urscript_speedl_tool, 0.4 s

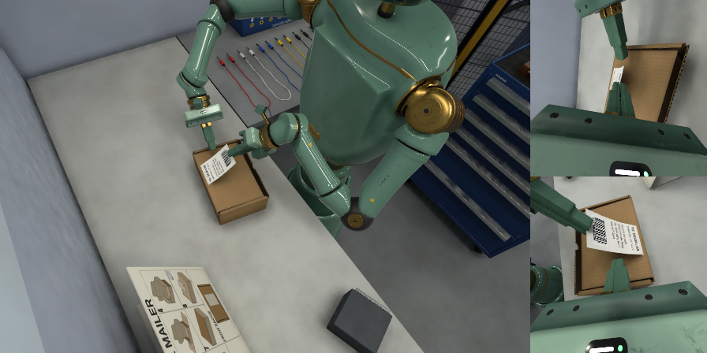R -86 828 631, 31 67 -67, -91 0 -42, 0. L -20 793 584, -74 67 4, 65 70 29, 0. Base. Camera 945, 8 84 54, 100 -10 0

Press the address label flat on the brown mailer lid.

speedl(in_tool([0.014, 0.000, 0.021, 0.00, 0.00, 0.00]), a=5) # right
rq_move(255) # right
speedl(in_tool([-0.005, 0.074, 0.015, 0.00, 0.00, 0.00]), a=5) # left
rq_move(255) # left
set_base([0.000, 0.000, 0.000])
